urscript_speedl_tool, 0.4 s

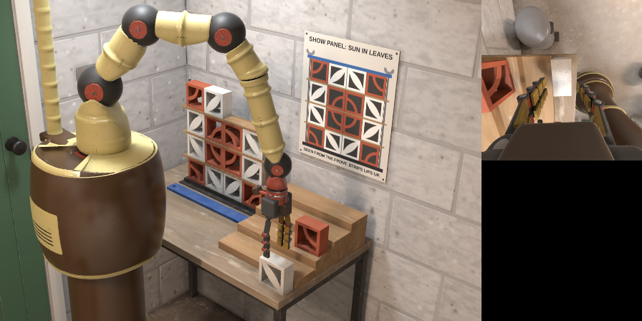R 117 1111 1799, 0 100 -1, -67 0 -74, 69. Base. Camera 1255, 0 41 91, 100 -1 0

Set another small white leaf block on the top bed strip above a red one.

speedl(in_tool([-0.002, -0.001, 0.094, 0.00, 0.00, 0.00]), a=5)
rq_move(122)
set_base([0.000, 0.000, 0.000])
